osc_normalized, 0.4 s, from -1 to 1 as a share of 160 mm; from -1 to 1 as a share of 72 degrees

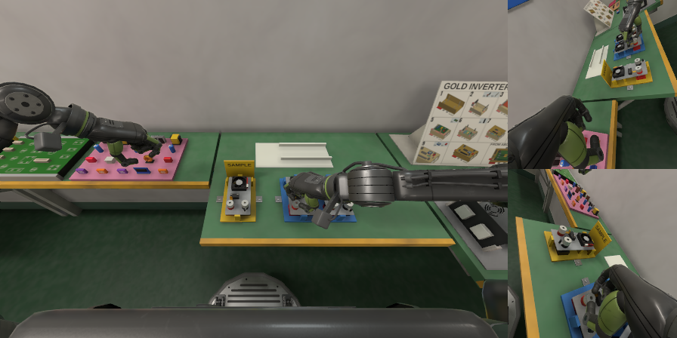R 340 -126 50, 1 1 -100, 77 64 1, 6, tips 17 31 107, 18 61 108, 7 45 63, -10 43 56, -22 42 51. L 421 303 149, 0 0 -100, -57 82 0, 15, tips 17 -26 106, 17 -68 108, 6 -44 74, -10 -40 66, -21 -39 60. Base. Head 0 50. Camera 98 1 495, 64 0 -77, 0 -100 0

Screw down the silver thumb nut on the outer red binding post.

[-0.002, -0.006, -0.006, -0.006, 0.008, 0.120, 0.88, -0.002, -0.049, 0.019, -0.009, 0.057, 0.026, 0.000, 0.000, 0.000, 0.000, 0.000, 0.000, 0.000, 0.000, 0.000, 0.000, 0.000, 0.000, 0.000, 0.000, 0.000, 0.69, 0.000, 0.000, 0.000, 0.000, 0.000, 0.000, 0.000, 0.000, 0.000, 0.000, 0.000, 0.000, 0.000, 0.000, 0.000, 0.000, 0.000, 0.000, 0.000, 0.000]
